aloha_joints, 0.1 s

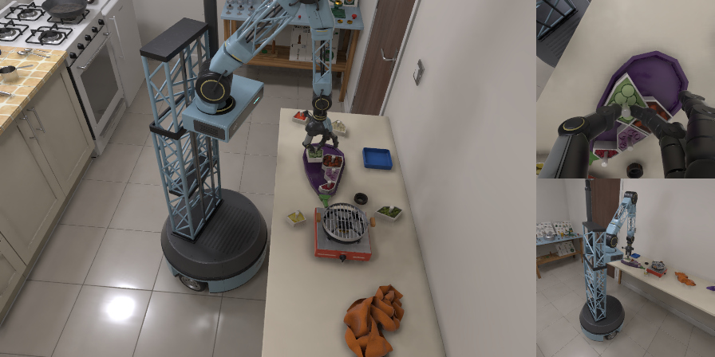R joints -22 34 2 137 7 6 -37, 461 187 107, 3 5 -100, 59 81 5, 9, tips 0 -17 175, 30 94 177, 0 15 178, -30 94 176. Torso joints 605. Base. Camera 732 -1133 1278, -24 65 -72, 92 40 5
[-0.388, 0.601, 0.033, 2.389, 0.125, 0.109, -0.648, 0.06, 0.000, -0.017, 0.175, 0.030, 0.094, 0.177, 0.000, 0.015, 0.178, -0.030, 0.094, 0.176, 0.605, 0.000, 0.000, 0.000]

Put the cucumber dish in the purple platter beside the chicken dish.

[-0.408, 0.610, 0.016, 2.389, 0.118, 0.095, -0.648, 0.00, 0.000, 0.000, 0.168, 0.030, 0.094, 0.177, 0.000, -0.012, 0.164, -0.030, 0.094, 0.176, 0.605, 0.000, 0.000, 0.000]
